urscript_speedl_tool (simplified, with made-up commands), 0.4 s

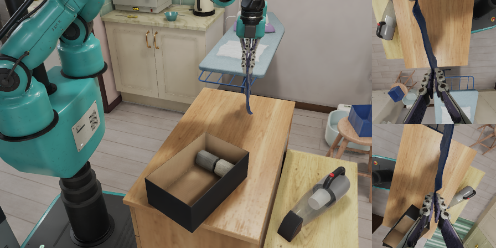R 183 482 998, 0 100 0, 98 0 -21, 2. L 219 482 1162, 0 100 1, -98 0 22, 3. Camera 715, -2 57 82, 100 4 0

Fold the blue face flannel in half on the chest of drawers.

right: speedl(in_tool([0.000, 0.000, 0.000, 0.00, 0.00, 0.00]), a=5)
right: rq_move(255)
left: speedl(in_tool([0.000, 0.000, 0.000, 0.00, 0.00, 0.00]), a=5)
left: rq_move(255)
